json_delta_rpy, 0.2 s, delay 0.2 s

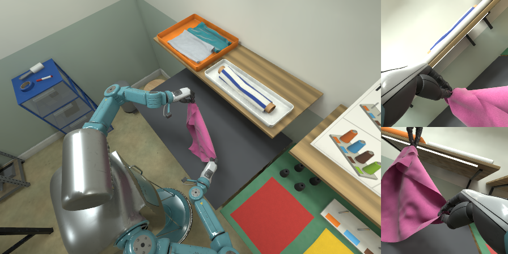R 481 -73 121, 47 46 -76, 83 5 55, 0, tips 14 51 120, 22 53 124, 4 58 126. L 579 190 323, 44 -4 -90, -89 9 -44, 0, tips 12 -42 125, 22 -48 125, 3 -50 127. Base. Camera 299 -342 1073, 20 47 -86, 80 -59 -13

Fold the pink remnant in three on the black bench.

{"right": {"position": {"x": 2.2, "y": -2.8, "z": -5.9}, "rotation": {"roll": 0.1, "pitch": 0.2, "yaw": -0.2}}, "left": {"position": {"x": 15.3, "y": -4.5, "z": -18.7}, "rotation": {"roll": 0.1, "pitch": -0.3, "yaw": 0.2}}}
